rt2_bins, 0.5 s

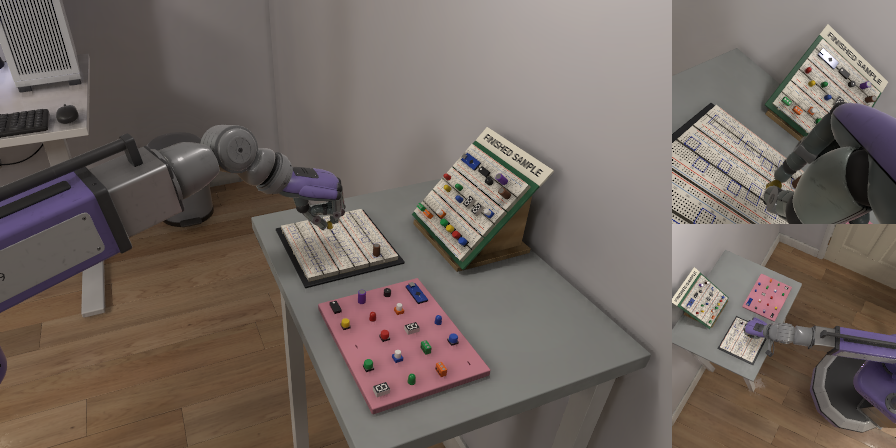R 626 380 871, 20 7 -98, 94 28 21, 0, tips 16 41 122, 16 63 122, 6 34 78, -8 30 72, -17 31 64. Camera 597 -387 1379, 5 83 -56, 100 -7 -1

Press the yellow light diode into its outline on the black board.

0 123 169 120 132 119 127 255 128 128 128 128 128 128 128 128 128 128 128 128 128 128 128
